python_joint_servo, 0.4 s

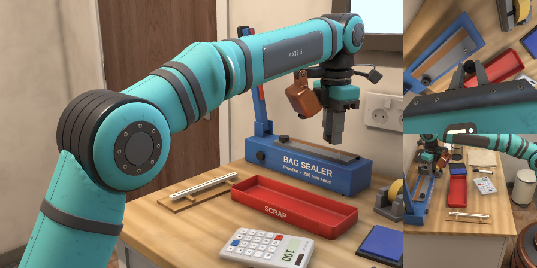R joints -18 24 60 0 96 -153, 850 263 134, 0 0 -100, -14 -99 0, 24. Base. Camera 246 -423 417, 37 88 -29, 92 -39 -4
arm.servo_j([-0.323, 0.424, 1.045, -0.002, 1.668, -2.678])
arm.gripper.move(0.024)
base.move(0.000, 0.000, 0.000)

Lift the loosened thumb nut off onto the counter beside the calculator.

arm.servo_j([-0.350, 0.255, 1.284, 0.001, 1.595, -1.767])
arm.gripper.move(0.000)
